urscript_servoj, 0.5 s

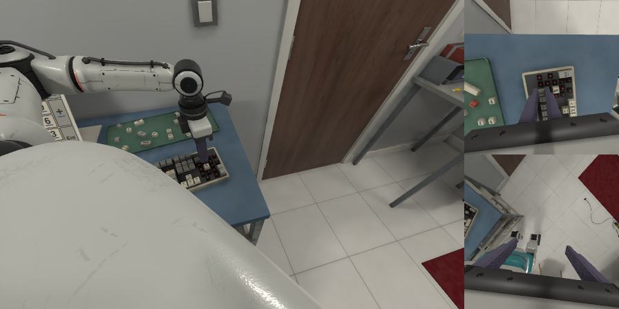R joints 161 40 -116 100 -36 106 -125, 314 -201 1265, 0 0 -100, 0 -100 0, 128. L joints 84 82 -92 120 85 -83 12, 358 379 890, 0 0 -100, -43 -90 0, 17. Torso joints 371. Base. Head 41 49. Camera 129 51 1337, 50 44 -75, 66 -75 0
servoj([2.8020, 0.6977, -2.0238, 1.7407, -0.6271, 1.8446, -2.1832]) # right
rq_move(0) # right
servoj([1.4576, 1.4380, -1.6104, 2.0904, 1.4830, -1.4434, 0.2159]) # left
rq_move(220) # left
set_torso([0.371])
set_base([0.000, 0.000, 0.0000])
set_head([0.7198, 0.8495])

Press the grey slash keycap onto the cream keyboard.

servoj([1.4559, 1.4381, -1.6107, 2.0847, 1.4884, -1.4421, 0.2102]) # left
rq_move(190) # left
